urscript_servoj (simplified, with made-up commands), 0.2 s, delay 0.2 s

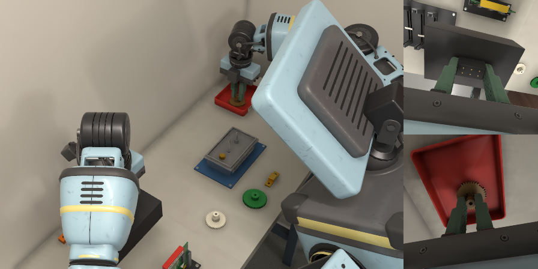R joints 133 27 -113 58 -72 81 -71, 662 -257 35, 0 0 -100, -99 -16 0, 14. L joints 146 62 -86 105 109 -112 55, 453 348 223, 1 -1 -100, 16 -99 1, 39. Torso joints 346. Base. Camera -37 641 964, 49 -52 -70, -72 -69 1
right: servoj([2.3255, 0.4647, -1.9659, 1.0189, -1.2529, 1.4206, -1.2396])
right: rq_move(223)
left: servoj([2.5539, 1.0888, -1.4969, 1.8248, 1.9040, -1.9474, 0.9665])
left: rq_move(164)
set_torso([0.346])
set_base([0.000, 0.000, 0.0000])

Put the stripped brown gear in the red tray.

right: servoj([2.3301, 0.4654, -1.9643, 1.0197, -1.2521, 1.4250, -1.2393])
right: rq_move(186)
left: servoj([2.5546, 1.0885, -1.4964, 1.8243, 1.9045, -1.9483, 0.9668])
left: rq_move(255)
set_base([0.000, 0.000, 0.0001])
